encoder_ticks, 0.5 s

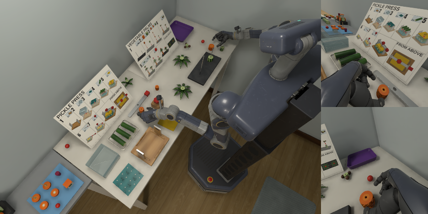R joints 61 80 -133 49 23 36 129, 604 -405 58, 25 73 -64, 95 -32 0, 38, tips 16 11 124, 15 83 125, 6 44 74, -10 40 66, -22 39 60. L joints 52 -8 -28 108 -17 -45 76, 479 379 59, 72 -12 -68, -16 -99 0, 31, tips 15 -15 124, 15 -79 125, 6 -43 75, -10 -40 66, -21 -39 59. Torso joints 638. Base. Camera -77 639 1170, 40 -28 -87, -63 -78 -3
2738,2963,532,2601,2305,2460,3519,38,16,11,124,15,83,125,6,44,74,-10,40,66,-22,39,60,2644,1958,1729,3276,1855,1533,2915,31,15,-15,124,15,-79,125,6,-43,75,-10,-40,66,-21,-39,59,638,0,0,2048

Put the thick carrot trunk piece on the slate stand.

2738,2934,573,2601,2249,2434,3535,37,16,11,124,15,83,125,6,44,74,-10,40,66,-22,39,60,2644,1959,1728,3277,1855,1531,2915,31,15,-15,124,15,-79,125,6,-43,75,-10,-40,66,-21,-39,60,637,0,0,2048
